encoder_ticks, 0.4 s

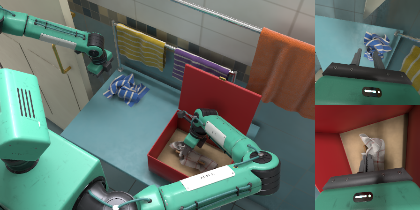R joints 85 40 -118 93 -73 63 -46, 524 -210 54, -31 18 -93, 95 2 -31, 2. L joints 102 41 -124 100 90 -61 -33, 606 242 158, 9 0 -100, 100 0 9, 36. Torso joints 698. Base. Camera -87 -480 1328, 48 31 -82, 53 -85 -1
3015,2507,709,3103,1219,2765,1528,2,3209,2519,642,3189,3069,1359,1676,36,698,0,0,2048

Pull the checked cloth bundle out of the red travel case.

3014,2506,710,3102,1219,2764,1527,5,3209,2519,642,3189,3070,1359,1676,36,698,0,0,2048
